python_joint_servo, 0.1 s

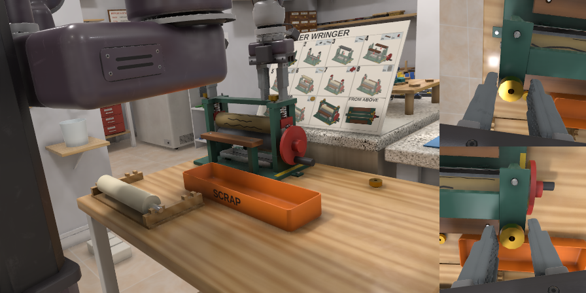R joints -18 30 38 75 0 36 -166, 473 -57 204, 1 0 -100, 6 -100 0, 36. L joints 0 40 25 78 0 37 166, 513 189 203, 0 0 -100, -24 -97 0, 36. Torso joints 861. Base. Camera -281 -523 324, 73 63 -26, 63 -77 -10
right.servo_j([-0.309, 0.532, 0.671, 1.306, 0.002, 0.625, -2.896])
right.gripper.move(0.036)
left.servo_j([0.000, 0.694, 0.437, 1.362, 0.005, 0.650, 2.895])
left.gripper.move(0.036)
torso.move(0.861)
base.move(0.000, 0.000, 0.000)

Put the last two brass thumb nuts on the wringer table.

right.servo_j([-0.309, 0.504, 0.718, 1.272, -0.002, 0.642, -2.456])
left.servo_j([-0.002, 0.708, 0.398, 1.390, 0.002, 0.649, 2.463])
torso.move(0.859)
